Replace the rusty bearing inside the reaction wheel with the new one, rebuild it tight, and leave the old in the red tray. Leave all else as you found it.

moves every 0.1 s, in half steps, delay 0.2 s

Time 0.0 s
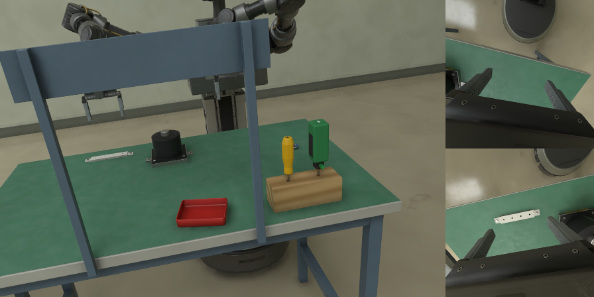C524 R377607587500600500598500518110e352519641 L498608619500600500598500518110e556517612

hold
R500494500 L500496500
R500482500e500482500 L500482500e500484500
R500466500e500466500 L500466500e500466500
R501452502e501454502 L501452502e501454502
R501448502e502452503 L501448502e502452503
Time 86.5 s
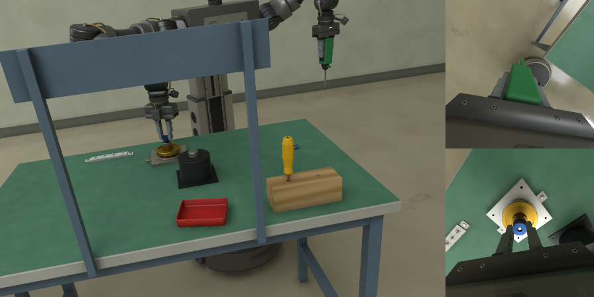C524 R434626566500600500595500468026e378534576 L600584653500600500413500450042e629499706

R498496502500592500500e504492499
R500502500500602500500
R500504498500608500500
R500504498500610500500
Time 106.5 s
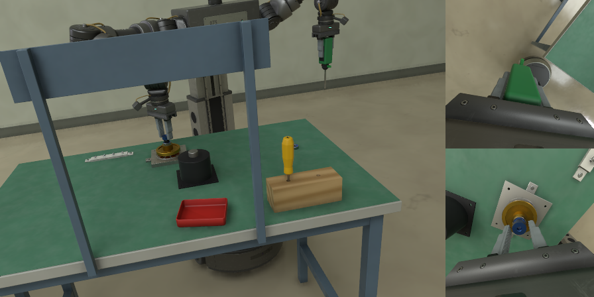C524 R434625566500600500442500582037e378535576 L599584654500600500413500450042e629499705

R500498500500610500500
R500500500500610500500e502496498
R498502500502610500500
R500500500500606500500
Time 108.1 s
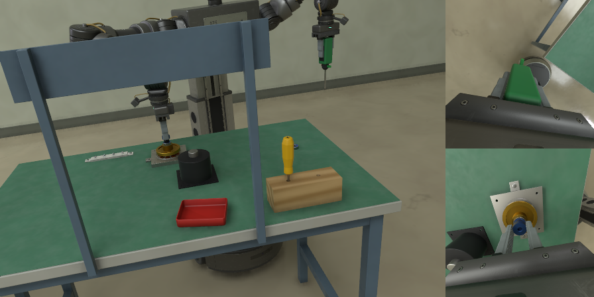C524 R434625566500600500459500591027e378534576 L599584654500600500413500450042e629499705

R501500504500390500500e502496500
R501500504500390500500
R501500504500388500500
R501500504500388500500
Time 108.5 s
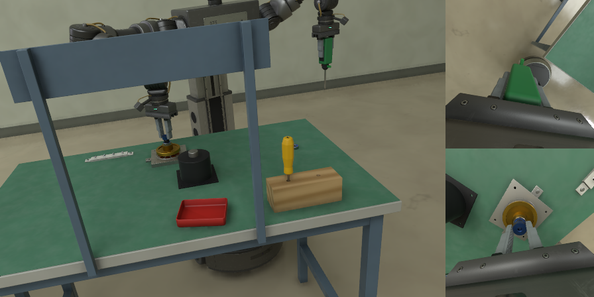C524 R434625566500600500406500535027e378534576 L599584654500600500413500450042e629499706

R499500504500390500500e504496499
R499500504500390500500
R499500504500390500500
R499500504500388500500
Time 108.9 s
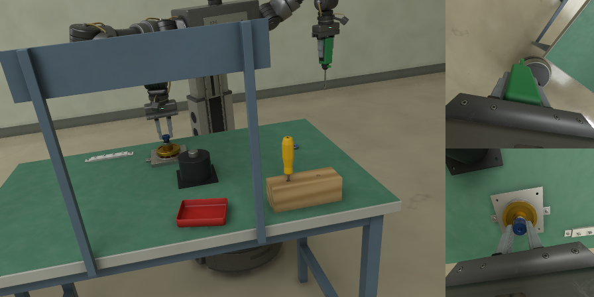C524 R434625566500600500409500458027e378534576 L600584654500600500413500450042e629499705

R498500502500388500500e504496499
R498500502500388500500
R498500502500390500500
R498500502500390500500
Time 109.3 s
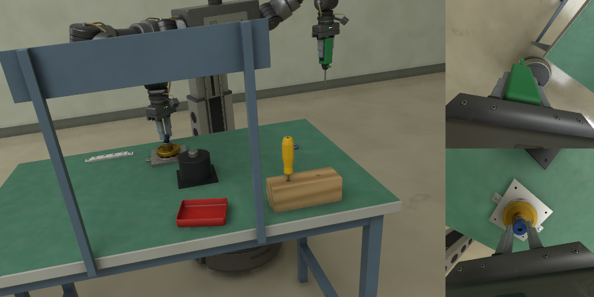C524 R434625566500600500467500405027e378534576 L600584654500600500413500450042e629499705

R498500502498392500500e504496499
R498498502498392500500
R498496502500390500500
R498496500500390500500
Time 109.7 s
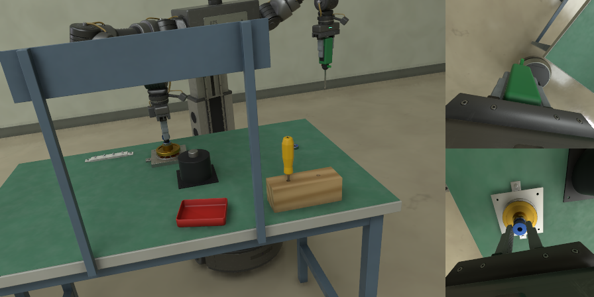C524 R434624566500600499544499410027e378533576 L600584654500600500413500450042e629499705

R498498500500402500500e500494502
R498498500500420500500
R498498502500452502500
hold
